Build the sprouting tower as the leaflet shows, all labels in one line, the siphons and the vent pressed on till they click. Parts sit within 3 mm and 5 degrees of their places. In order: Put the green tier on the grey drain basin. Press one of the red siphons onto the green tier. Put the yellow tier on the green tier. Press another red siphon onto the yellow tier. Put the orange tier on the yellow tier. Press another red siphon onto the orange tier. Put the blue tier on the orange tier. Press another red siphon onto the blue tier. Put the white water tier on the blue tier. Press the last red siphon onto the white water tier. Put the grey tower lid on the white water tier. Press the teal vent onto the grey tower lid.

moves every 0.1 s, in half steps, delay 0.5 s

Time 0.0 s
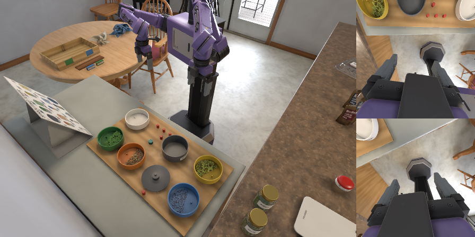C547 R455668510500600500435500576094e421621586 L527648434500600500435500576094e531583517

hold
B500500502
B501500509
B501500518
B502500528
R502500499 L504500499 B502500537
L504500499 B503500546
R502500499 B503500553
B504500559
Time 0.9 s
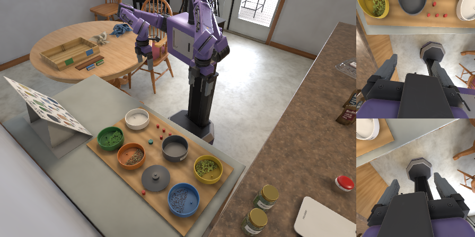C547 R457668508500600500433500575094e421621583 L530648434500600500433500574094e533583517

L502500501 B504500566
B504500572
R502500499 B504500576
B505500580
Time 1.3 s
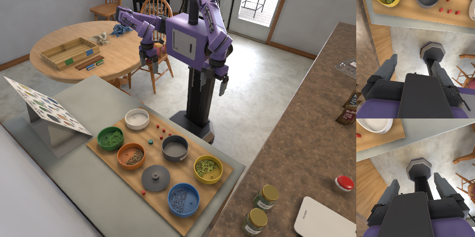C547 R466668498500600500424500566094e421621568 L548648433500600500424500565094e540583516

L502500501 B505500583
B506500585
B506500585
B505500585
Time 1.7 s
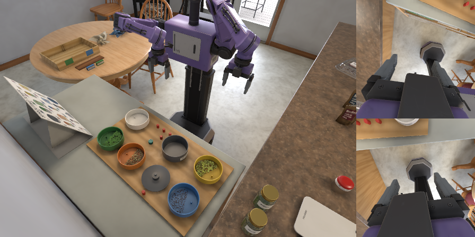C547 R483668484500600500413500549094e424621544 L577648438500600500412500548094e552583517

B505500583
B505500581
B505500578
B504500573
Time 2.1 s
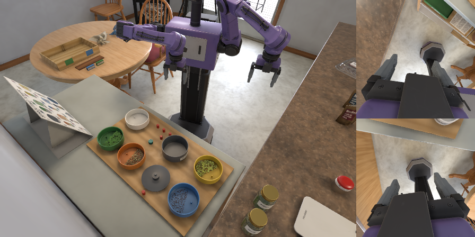C547 R510668471500600500403500523094e435621516 L612648452500600500403500523094e565583521

B504500567
B504500561
B504500554
B503500546
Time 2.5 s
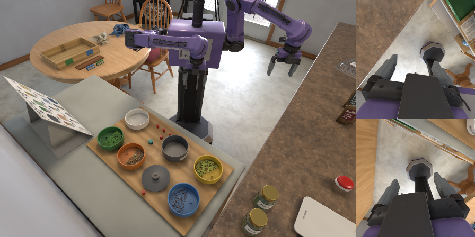C547 R531668467500600500400500503094e452621493 L636648470500600500400500502094e577583529

R498500499 B503500538
L496498499 B502500529
R496498499 B501500520
L497500497 B501500511
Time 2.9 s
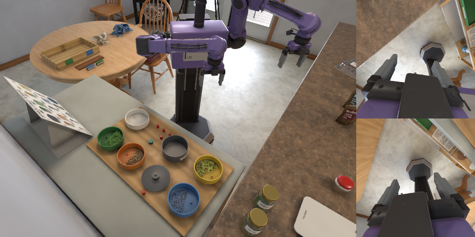C547 R551668468500600500401500485094e468621478 L653648489500600500401500484094e584583536

R496498501 B502500501
L499500498 B505500490
B509500478
L497500495 B515500467
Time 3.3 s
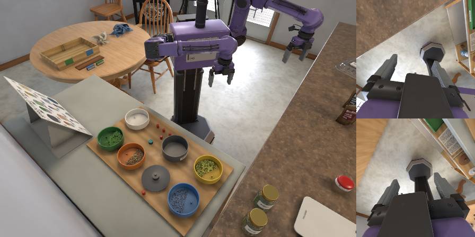C547 R560668469500600500403500476094e477621472 L660648499500600500403500475094e587583540

R497502495 B520499457
L498500493 B524499447
B527499440
L497500497 B531498434
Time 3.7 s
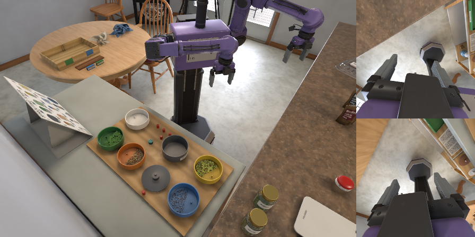C547 R558667467500600500403500478094e475621471 L659648495500600499403500477094e587583537

R498500499 B534498426
B536497422
B537497420
R496500501 L496498499 B537497419
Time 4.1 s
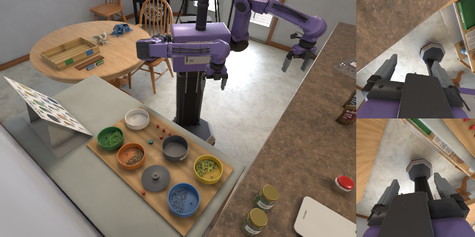C547 R544668454500600500400500492094e462621471 L648648467500600500400500492094e583583520

B537497420
B536497421
B534497425
B532498430
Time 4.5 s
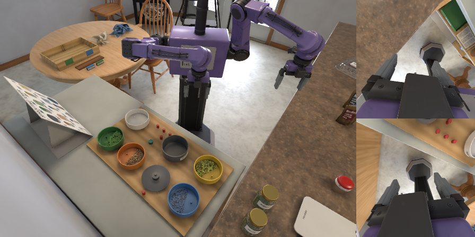C547 R516668438500600500402500518094e443621475 L619648424500600500402500517094e572583495

B529498438
B525498445
R504500501 L503500503 B521498453
B517499464
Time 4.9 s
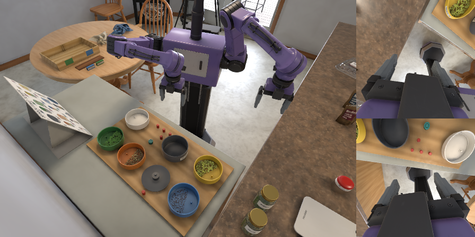C547 R491668431500600500407500538094e426621483 L590648396500600500407500537094e556583472

L505498503 B512499475
R504498501 B506499485
L508498502
hold
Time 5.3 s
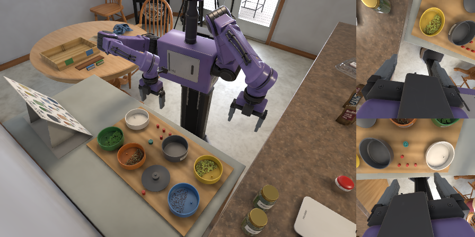C547 R470668429500600500415500552094e414621491 L561648378500600500415500552094e541583459

hold
R500500500
hold
hold
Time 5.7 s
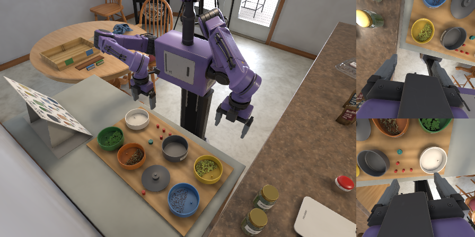C547 R464668429500600500417500556094e411621494 L553648374500600500417500556094e536583456

hold
hold
hold
hold
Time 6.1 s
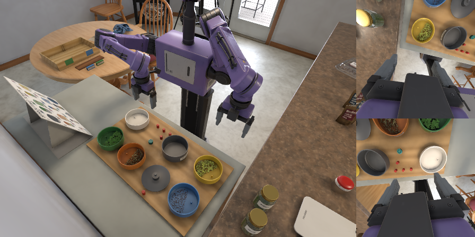C547 R465668429500600500417500557094e412621494 L553648374500600500417500556094e536583456

hold
B500500500
L501506502504500499500
L504518507509500498500e513498489
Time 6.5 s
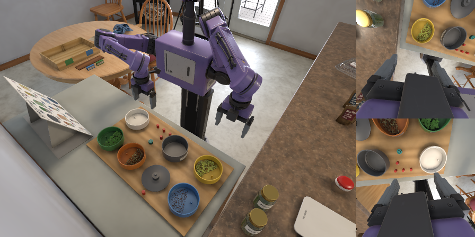C547 R465668429500600500418500557094e412621494 L553648374500600500417500556094e536583456

L508534510517500498500e525494478
L510548515524500496500e537494469
L513560520530500496500e547494457
L514568526533502492500e559498452
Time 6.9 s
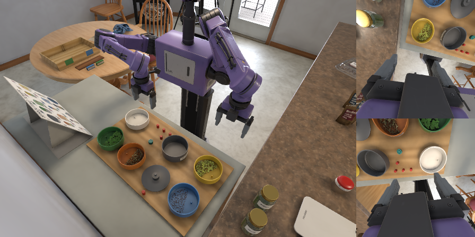C547 R464668429500600500418500557094e412621494 L553648374500600500417500556094e536583455

L511572530536506491500e569500444
L508576531536510489500e579506437
L507574529534514490500e589514431
L504572524529516491500e597524431
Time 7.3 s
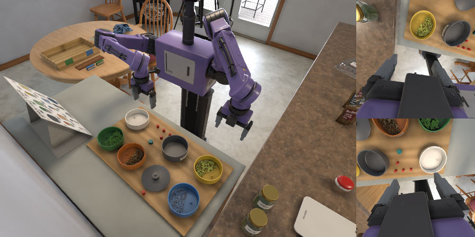C547 R464668429500600500418500557094e412621494 L555656377502599514417494556094e542582450

L500568516523518492500e604534431
L494562507517520492500e607546434
L489554495505520495500e608556438
L484546483496518499500e608566444
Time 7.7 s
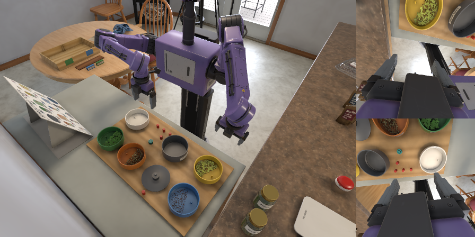C547 R464668429500600500418500557094e412621494 L557669382510593535420487558094e556583439

L481538470486514505500e608572455
L480530459479508507500e604580462
L480520451473502509500e597586470
L482512445468494512500e589588478
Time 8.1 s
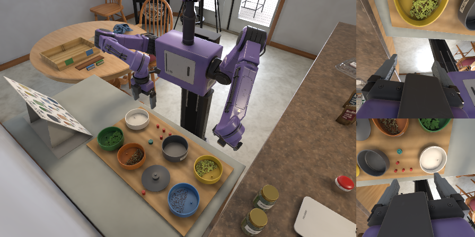C547 R465668429500600500418500557094e412621494 L556681384520588544426483566094e574590426

L487504441467488514500e580586487
L493496440467484514500e570582494
L501492442467482514500e559578497
L506490448470480513500e551572503
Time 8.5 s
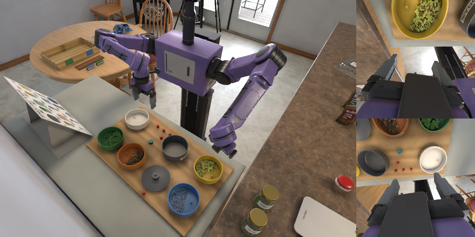C547 R465668429500600500418500557094e412621494 L553687377519592533431489572094e592604418

L510488455476480512500e540562505
L510490463481482509500e530550504
L510492472486486507500e522538504
L507496481491490504500e514522504
